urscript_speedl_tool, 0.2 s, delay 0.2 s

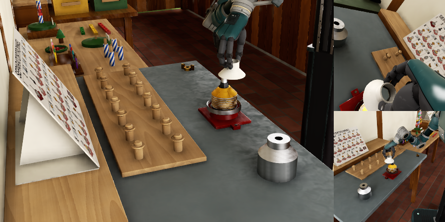R 174 415 1225, -1 100 0, -65 0 -76, 35, tips 15 19 124, 24 69 126, 6 70 125, -10 41 59, -22 41 54. Base. Camera 615, -2 42 91, 100 4 0

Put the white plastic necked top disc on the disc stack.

speedl(in_tool([-0.051, -0.026, 0.001, 0.03, -0.01, 0.06]), a=5)
rq_move(202)
set_thumb([0.000, 0.000, 0.000])
set_index([0.000, 0.000, 0.000])
set_middle([0.000, 0.000, 0.000])
set_ring([0.000, 0.000, 0.000])
set_little([0.000, 0.000, 0.000])
set_base([0.000, 0.000, 0.00])
